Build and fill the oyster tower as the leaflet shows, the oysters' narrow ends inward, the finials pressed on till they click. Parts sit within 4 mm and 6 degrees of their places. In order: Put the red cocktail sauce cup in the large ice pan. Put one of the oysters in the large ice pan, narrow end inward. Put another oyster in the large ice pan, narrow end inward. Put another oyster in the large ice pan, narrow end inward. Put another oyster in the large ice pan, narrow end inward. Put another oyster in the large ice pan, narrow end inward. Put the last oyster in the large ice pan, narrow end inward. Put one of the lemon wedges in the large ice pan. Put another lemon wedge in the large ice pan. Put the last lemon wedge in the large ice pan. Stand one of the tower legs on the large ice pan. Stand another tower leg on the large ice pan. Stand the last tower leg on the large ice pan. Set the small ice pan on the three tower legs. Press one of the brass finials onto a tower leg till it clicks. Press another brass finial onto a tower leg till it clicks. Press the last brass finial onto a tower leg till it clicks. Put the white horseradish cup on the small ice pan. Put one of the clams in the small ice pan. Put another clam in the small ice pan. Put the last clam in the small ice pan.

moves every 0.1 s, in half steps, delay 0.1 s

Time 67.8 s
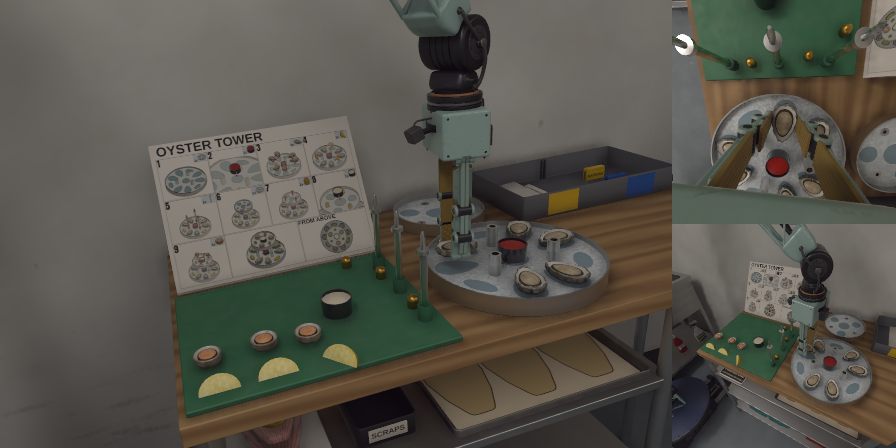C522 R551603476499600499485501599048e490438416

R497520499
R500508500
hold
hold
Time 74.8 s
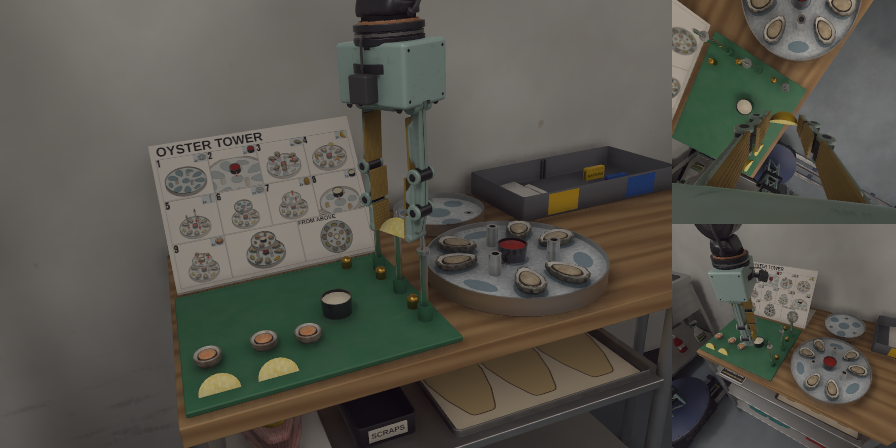C522 R524568432499600499565500424055e469392384

R620482559501536497500
R619492560501536496500
R623502561502538495500
R620512559502538495500
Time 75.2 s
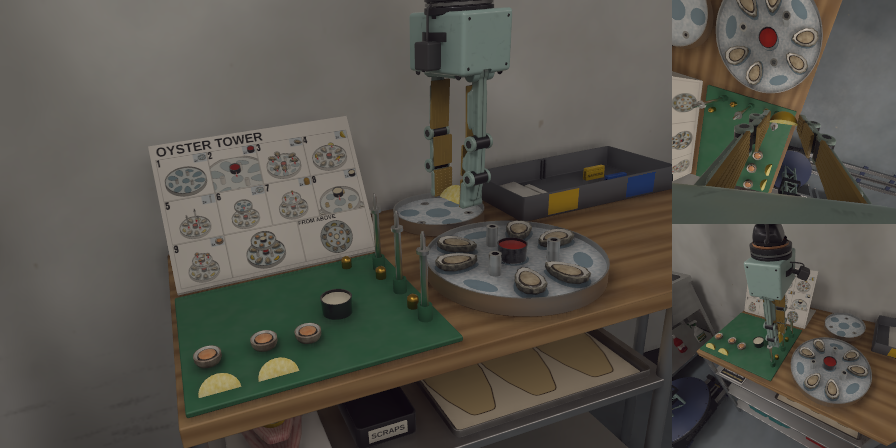C522 R548563444498600499543500410055e480402388

R622522559502538495500
R618534558502536495500
R615542557502536495500
R610552555502534495500
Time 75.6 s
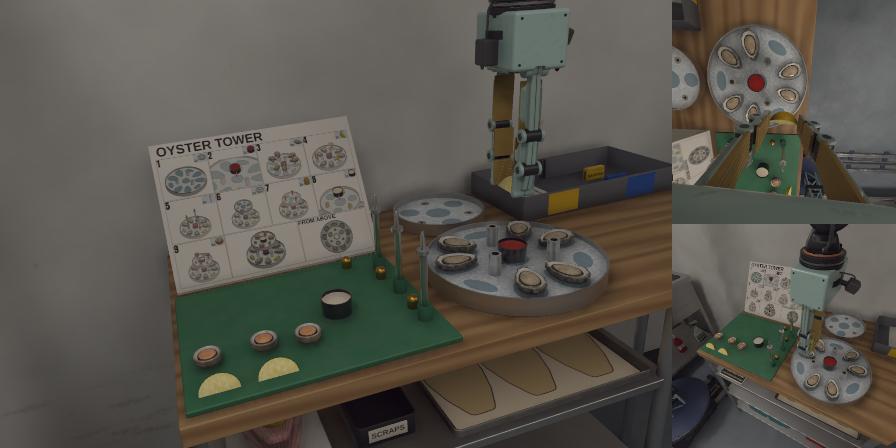C522 R575567457497600498515499401055e498427398

R608562553504532494500
R597572547504528494500
R587578542504526494500
R575590537504522494500
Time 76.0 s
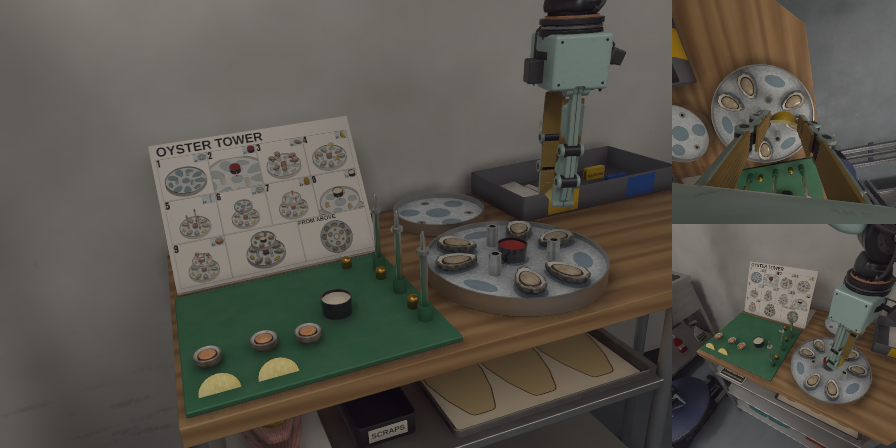C522 R593577466497600499495499400055e508447403

R564602533502520493500
R547604524502514493500
R529598517502508495500
R515578507504504494500
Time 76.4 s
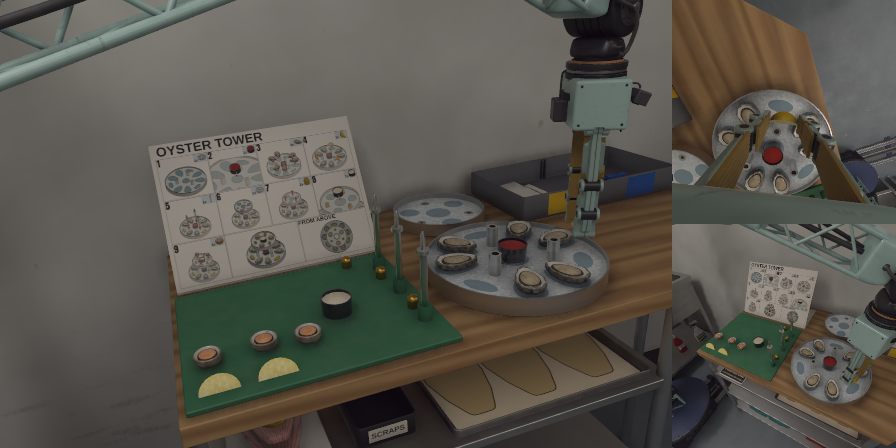C522 R605596473498600499482498402055e516476408

R508558504
R503534501
R501520502
hold
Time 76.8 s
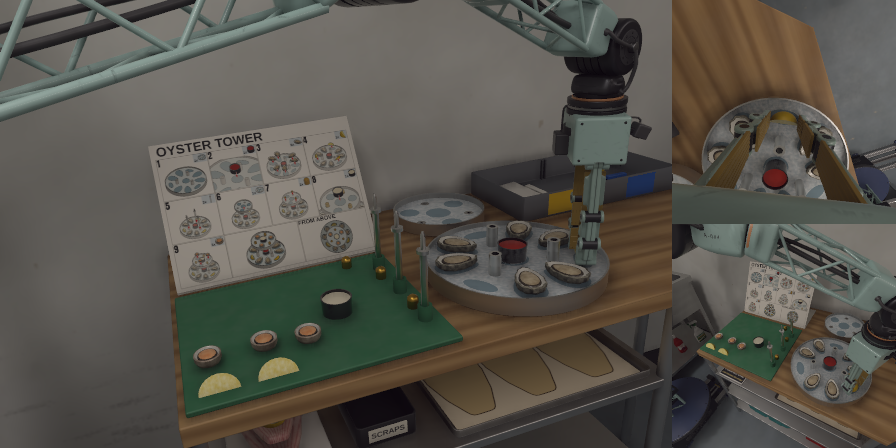C522 R607608474499600500480500402055e518484409

hold
R500500500500500500500
hold
R500502500
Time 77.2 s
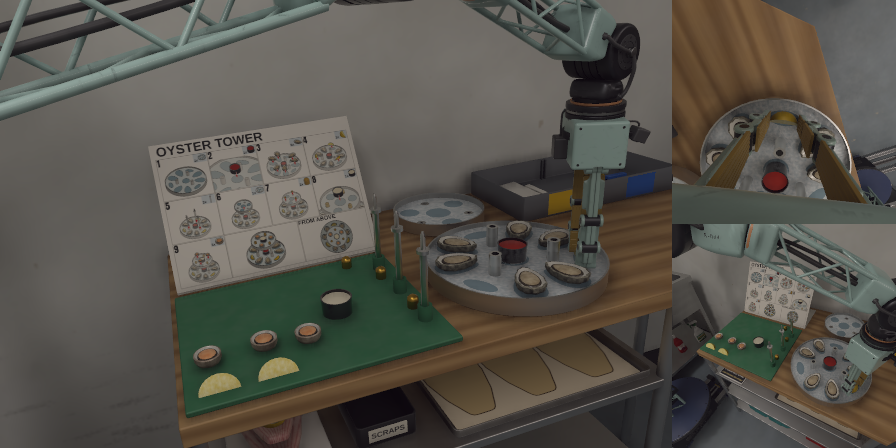C522 R607609474500600500480500402055e518484409

R500500500500500500513
R500500500
hold
hold
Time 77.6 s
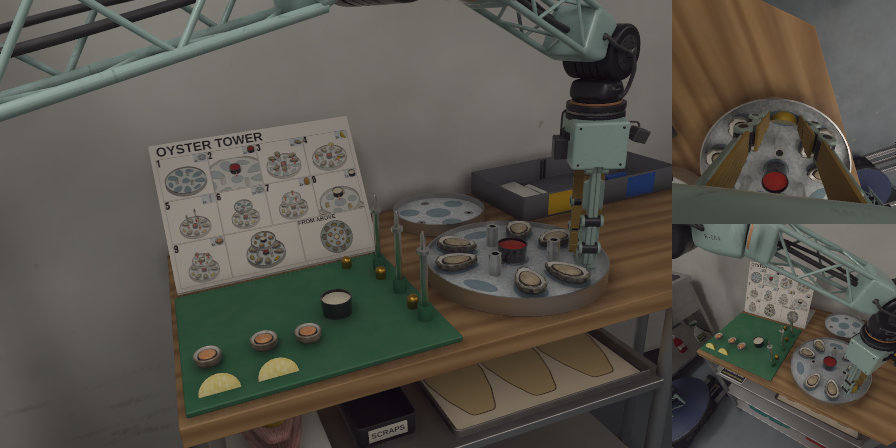C522 R607609474500600500480500402063e518484409

hold
hold
R500492500
R500478500
R497450499
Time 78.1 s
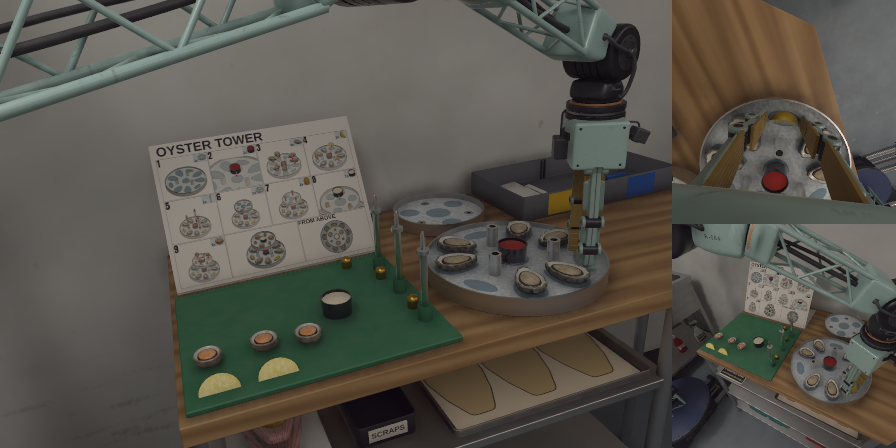C522 R607609474500600500480500402068e518484409

R492420496500502500500
R480394492500506500500
R465382485500508500500
R448388478499510503500
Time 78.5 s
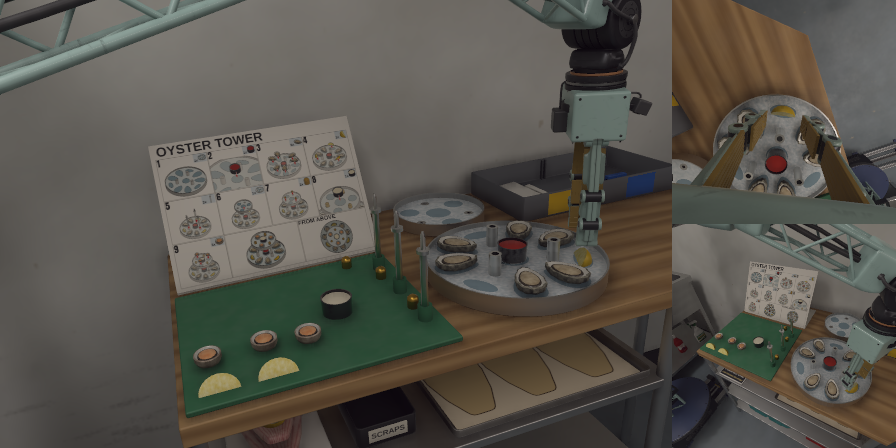C522 R606595473500600501478501402068e515470407

R434402470499514503500
R424418465497518503500
R410432460497520503500
R400442457498522505500
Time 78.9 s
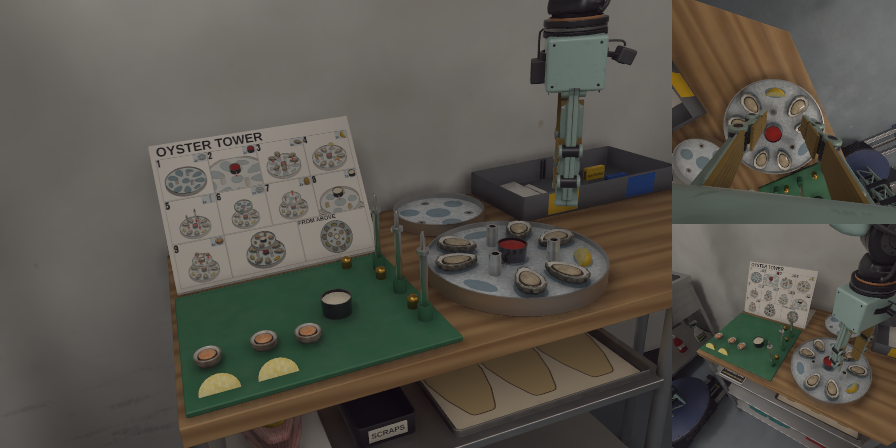C522 R593574467501600501469502405068e505442402

R389458450498524505500
R381468446498526505500
R375480444498528505500
R372490443498530505500
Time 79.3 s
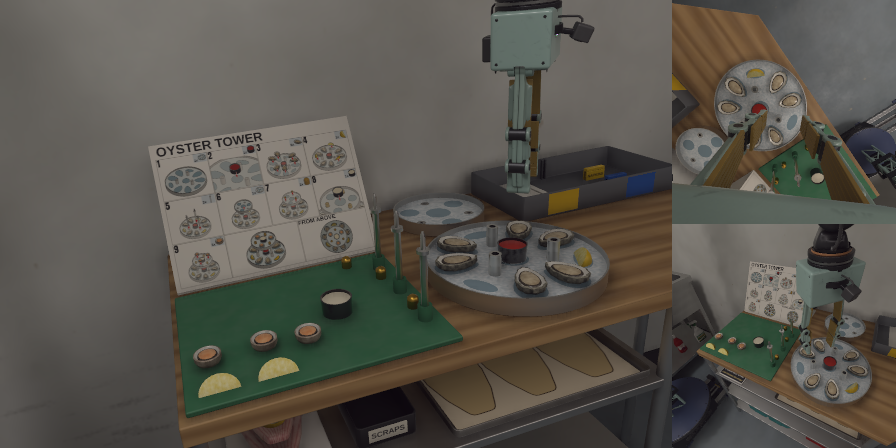C522 R571565457502600502453502412068e491417395

R372502443498528505500
R372510443496528506500
R374516443496528506500
R375522444496528506500
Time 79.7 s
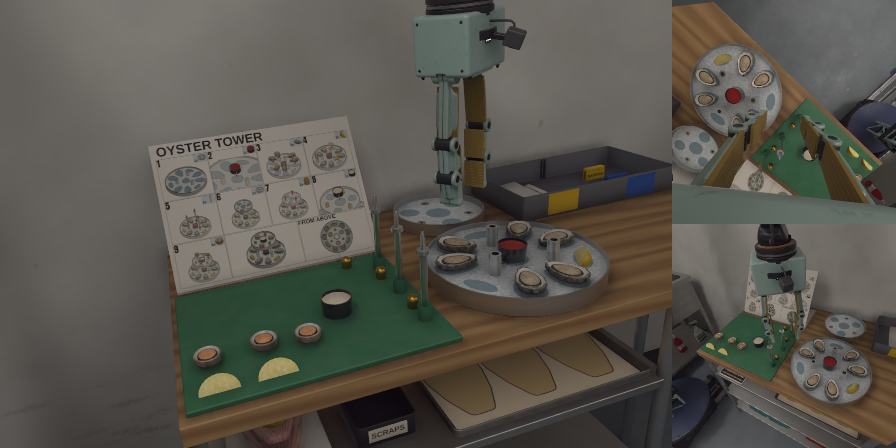C522 R542564444502600502435503424068e474396387

R375528444498528505500
R377534446498528507500
R379542445498528507500
R379546445498528505500
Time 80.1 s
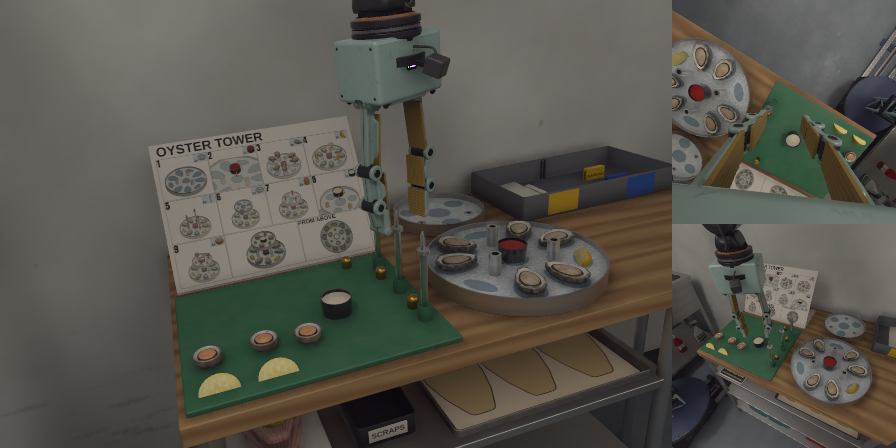C522 R520569434502600502422503437068e466390385

R380552447498526505500
R382556448498526505500
R389564450498524505500
R394570452498524505500
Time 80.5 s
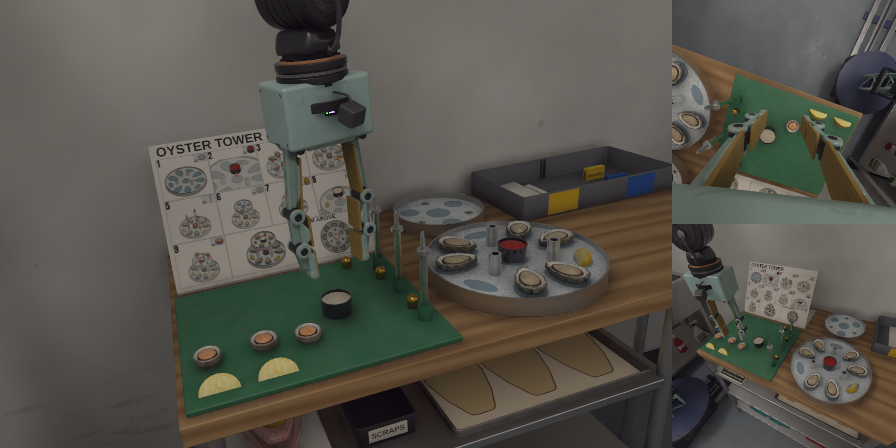C522 R496579423502600502412503453068e460387387

R410576460498520505500
R429576468498516505500
R457564479499510503500
R479550488
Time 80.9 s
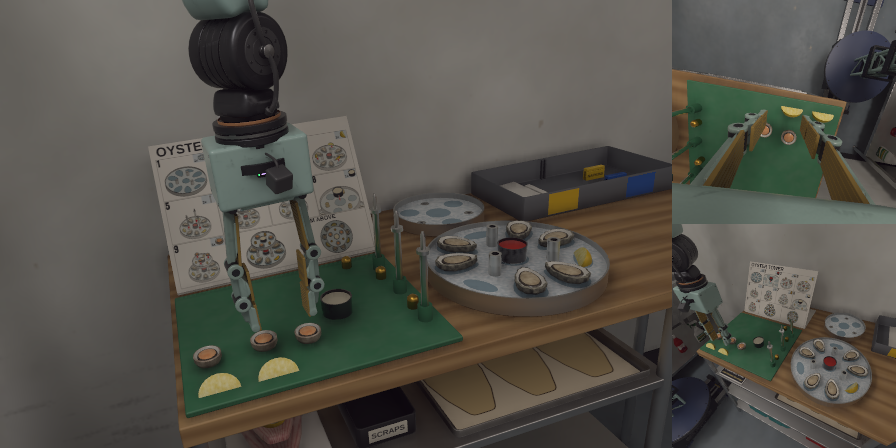C522 R477594414501600501406501467068e461394396

R492532496
R498518501
R501506502
hold
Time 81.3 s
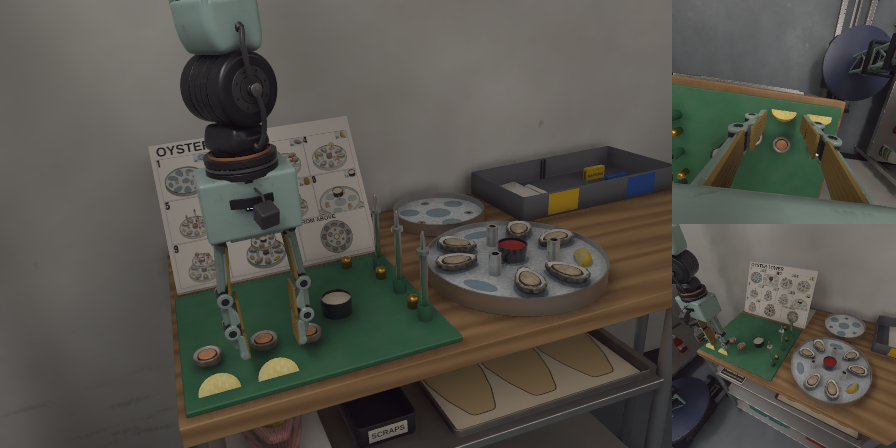C522 R474602413501600501405501469068e465400402

hold
hold
R502510499
R502524499
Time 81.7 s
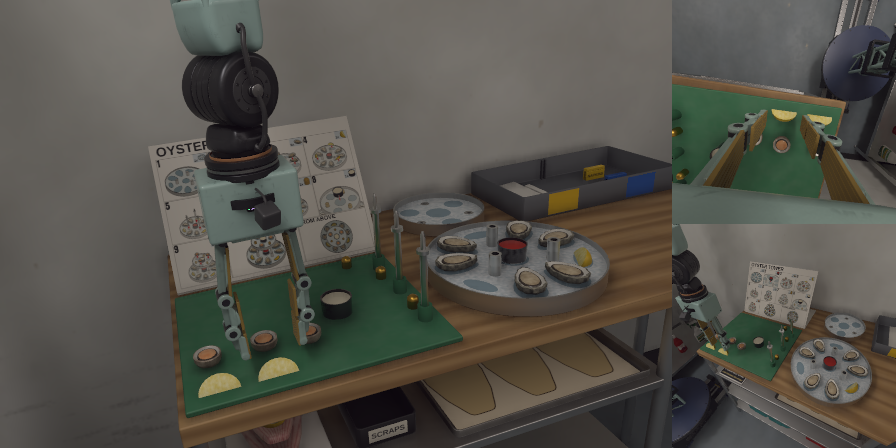C522 R474602413500600501405501468068e465400402

R502540499
R498548501
R500540500
R500528500
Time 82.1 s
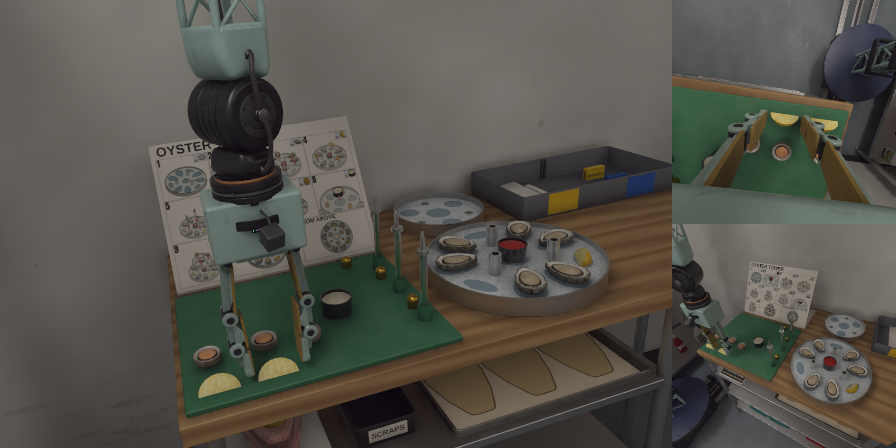C522 R474611413500600500405500468068e469407407

R500514500500500500500
R500508500
hold
hold
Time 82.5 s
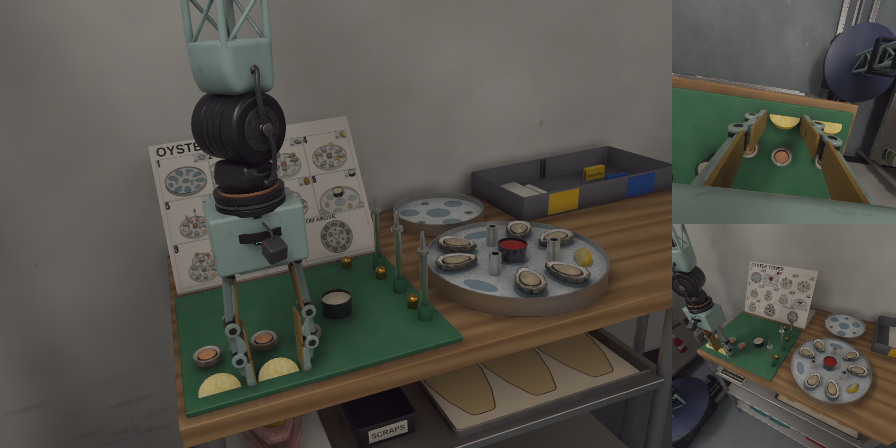C522 R474613413500600500405500468068e471411409

hold
hold
R500500500500500500484
hold
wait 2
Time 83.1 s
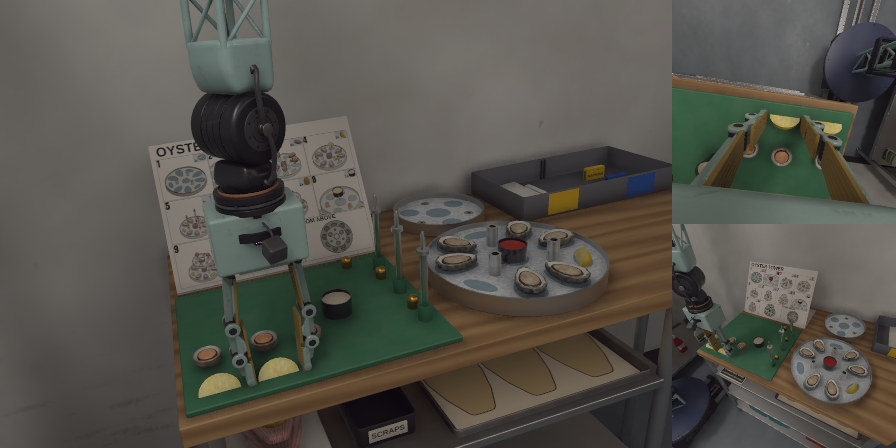C522 R474613413500600500405500468067e471411409

hold
hold
R500492500
R500478500
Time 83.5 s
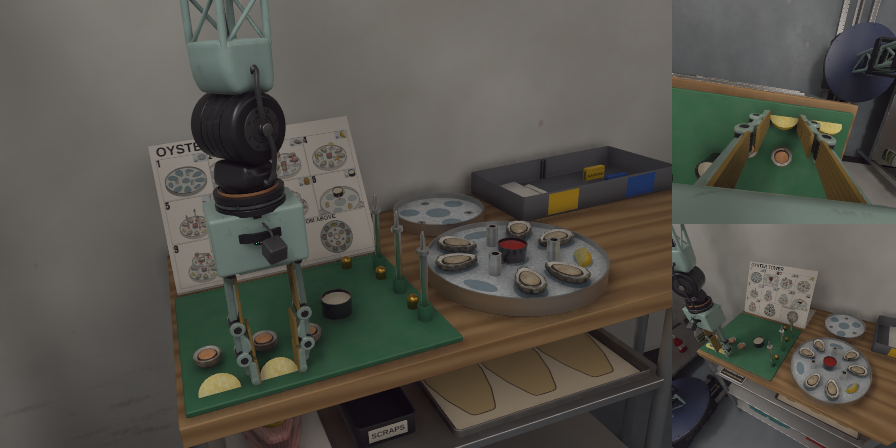C522 R474613413500600500405500468055e471410409

R503454503
R510428509
R521408522
R539398539
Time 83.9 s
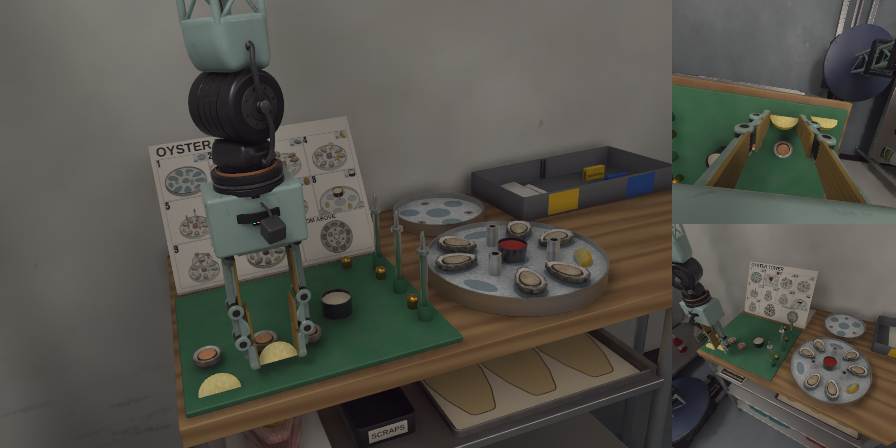C522 R475605414500600501405501468055e466403403

R558402558
R574412572
R581426580
R587438586
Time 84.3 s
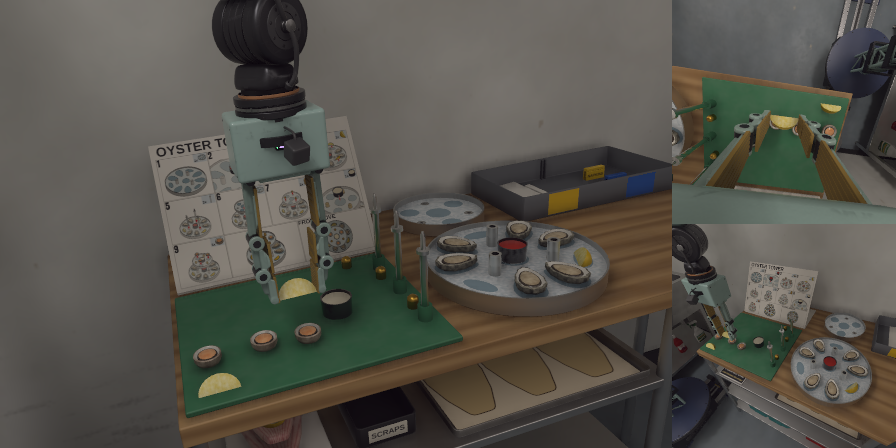C522 R486585424500600500405500468055e458390393

R591446589
R594454592
R596464593
R596470593
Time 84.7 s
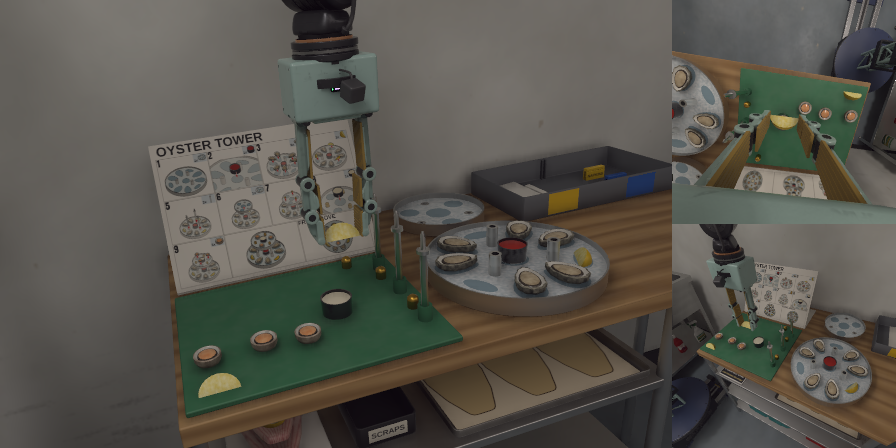C522 R503572442499600499405499468055e459391393

R597478595
R600486596
R600494596
R600504596
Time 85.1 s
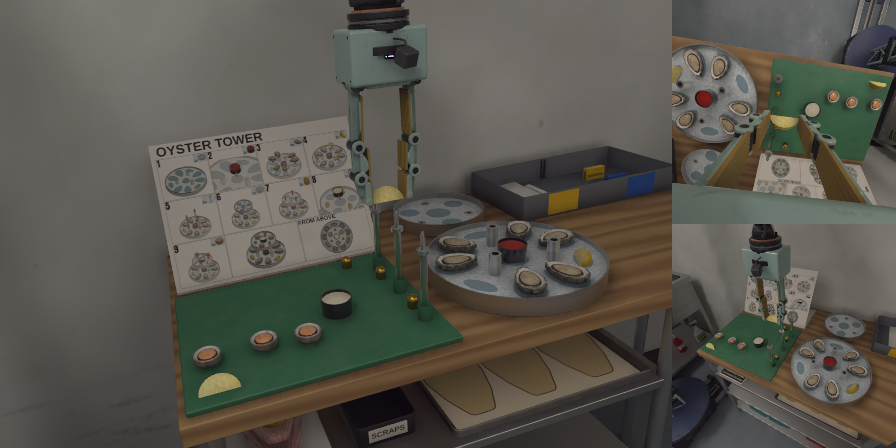C522 R522567461499600499405498468055e467400400

R600510598
R600522596
R597534595
R594546592
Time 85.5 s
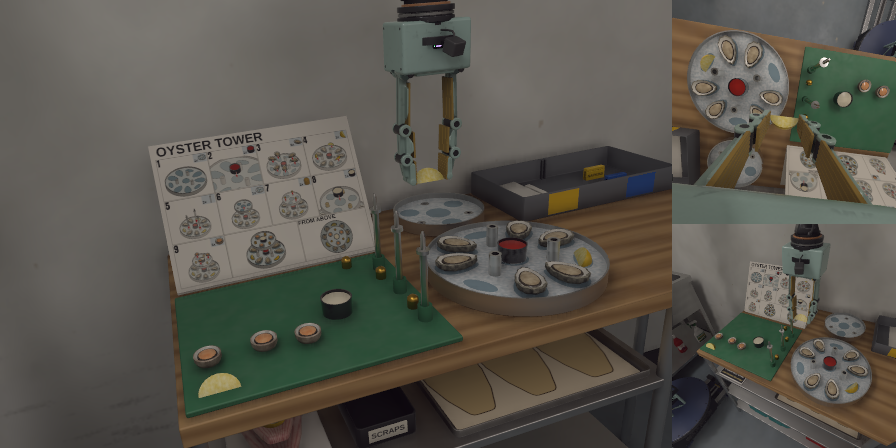C522 R542568481498600498405498468055e477417411

R588562588
R580576578
R568590567
R557604554
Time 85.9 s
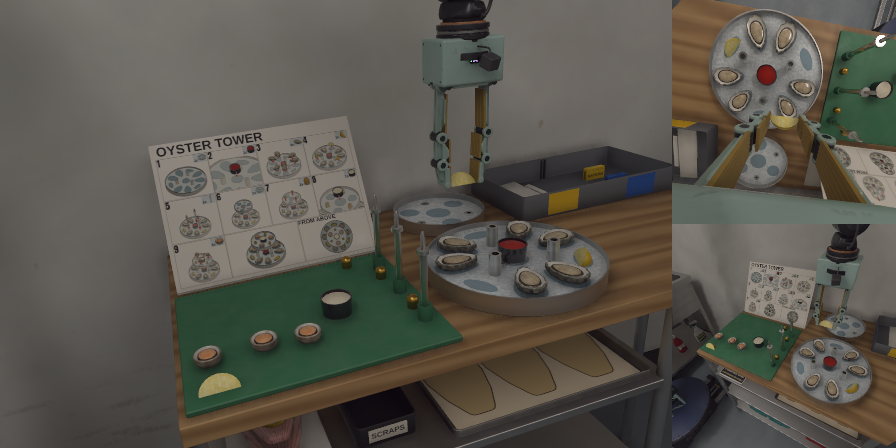C522 R561580500498600498405497468055e491451424

R544614542
R529608528
R514590516
R505566507
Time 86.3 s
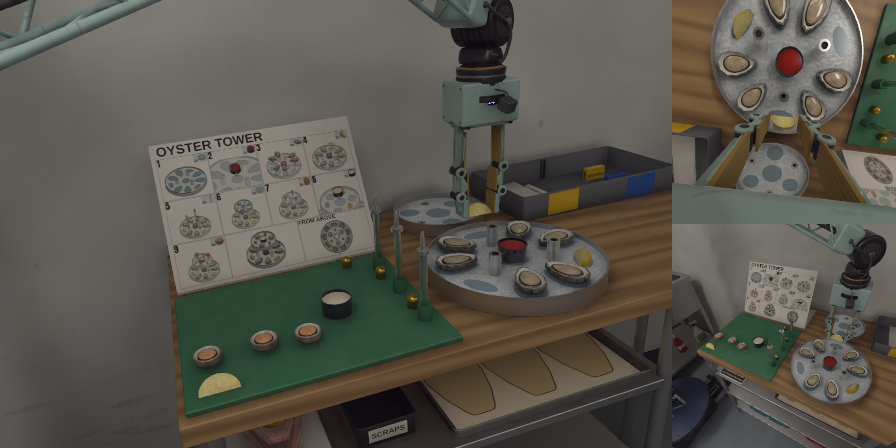C522 R569599507498600498405498468055e495469429

R501546502
R500526500
R501510502
hold
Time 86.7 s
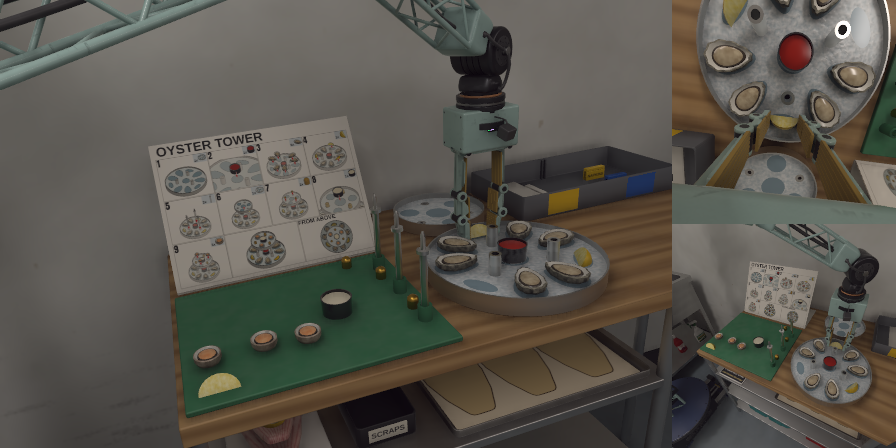C522 R569609508500600500405500468055e496475430

R500502500
hold
hold
R500500500500500500513
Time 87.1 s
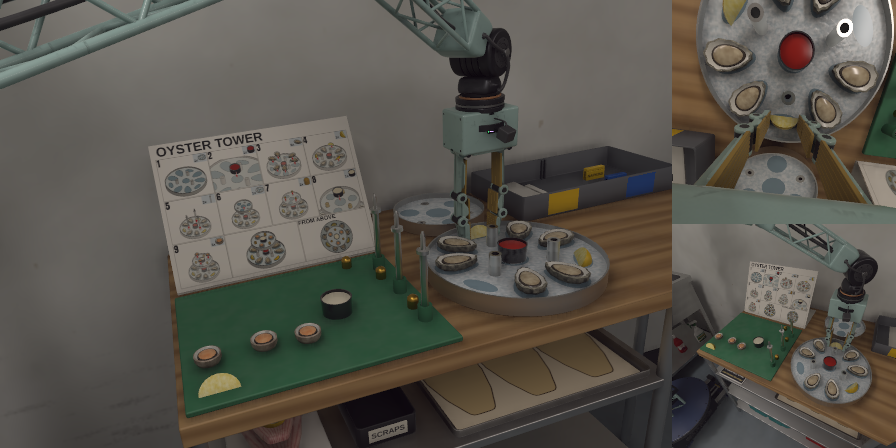C522 R569609508500600500405500468055e496474430

hold
hold
hold
R500496500
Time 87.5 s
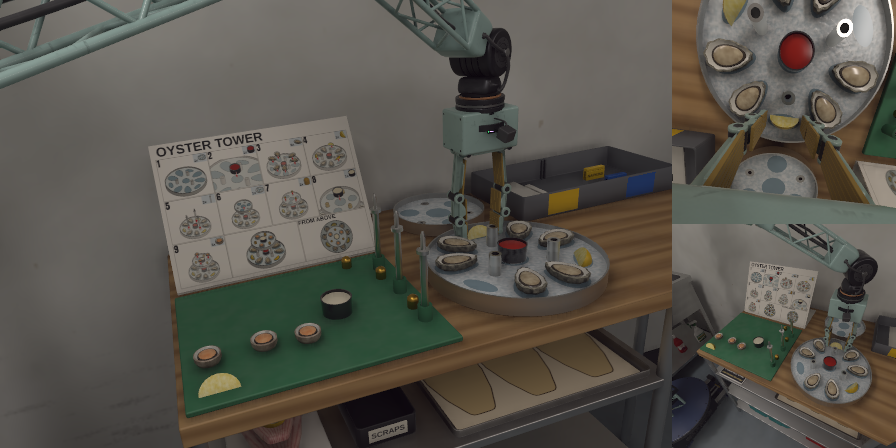C522 R569609508500600500405500468068e496474430

R500482500
R499460498
R494428494
R485402488
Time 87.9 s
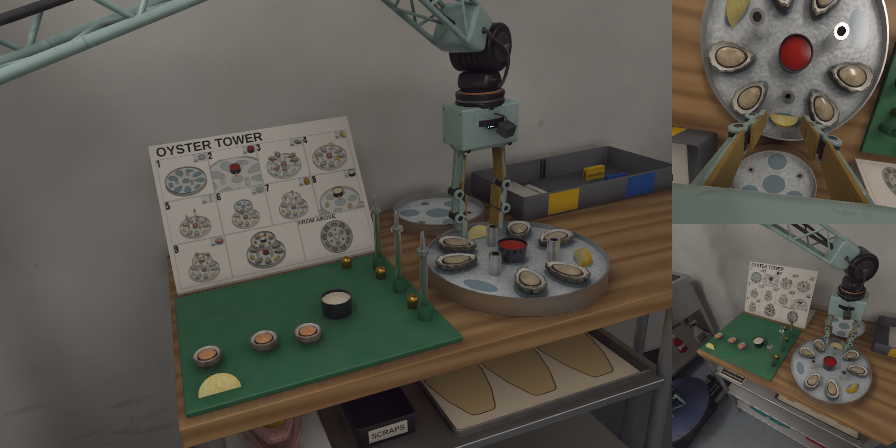C522 R569606508500600500405500468068e496472430

R471382476
R457382462
R441398447
R429416438
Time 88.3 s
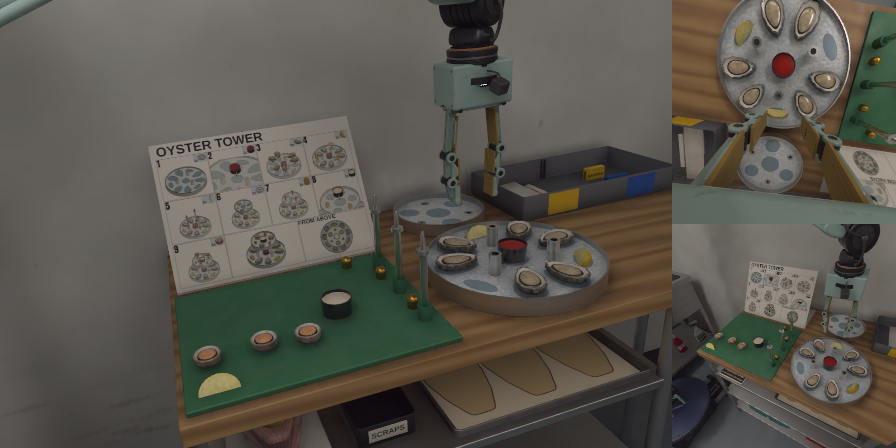C522 R562581502501600501405502468068e488442422

R417438427
R406450419
R399466412
R396478409
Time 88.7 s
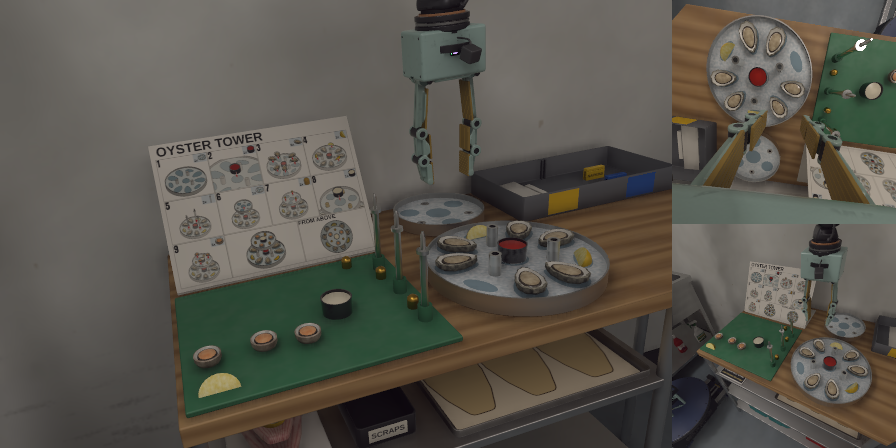C522 R548570489502600502405503468068e479422414

R395492407
R393502406
R394510408
R395516407
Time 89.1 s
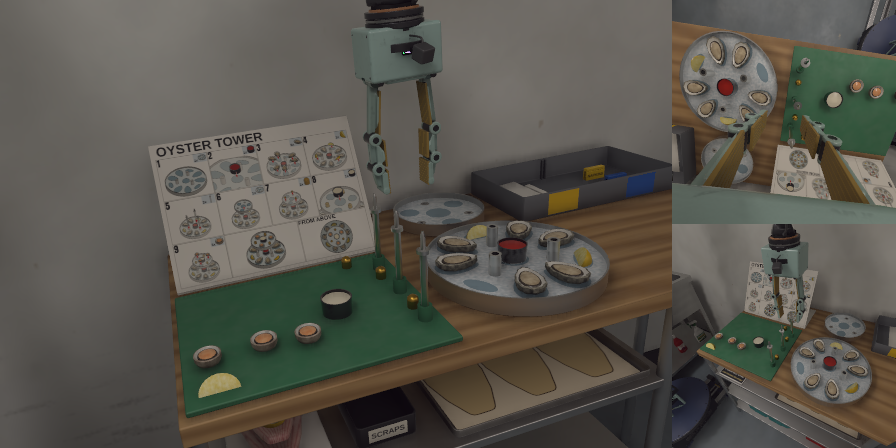C522 R526567470502600502405503468068e467403403

R395522407
R395526407
R396532409
R399536411
